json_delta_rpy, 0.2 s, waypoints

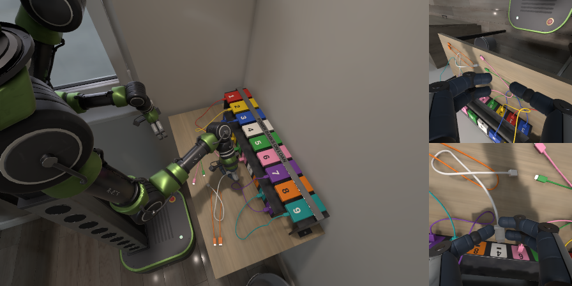R 449 -91 98, 1 0 -100, -25 97 0, 9, tips 0 -17 129, 12 5 131, -12 13 130. L 230 156 150, 24 -52 -82, 0 84 -54, 25, tips 0 22 129, 12 -21 131, -12 -21 131. Base. Camera 254 -455 910, 20 54 -82, 94 -33 1

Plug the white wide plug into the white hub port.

{"right": {"position": {"x": 30.5, "y": 12.1, "z": -8.8}, "rotation": {"roll": -0.1, "pitch": 0.6, "yaw": -14.9}, "grip": 0.00, "thumb": {"thumb_x": 0.0, "thumb_y": 2.2, "thumb_z": -0.8}, "index": {"index_x": 0.0, "index_y": -3.4, "index_z": -2.0}, "middle": {"middle_x": 0.0, "middle_y": -1.4, "middle_z": -1.0}}, "left": {"position": {"x": 0.1, "y": 0.2, "z": -0.2}, "thumb": {"thumb_x": 0.0, "thumb_y": -0.4, "thumb_z": -0.1}, "index": {"index_x": 0.0, "index_y": -0.2, "index_z": -0.1}, "middle": {"middle_x": 0.0, "middle_y": -0.1, "middle_z": -0.1}}}
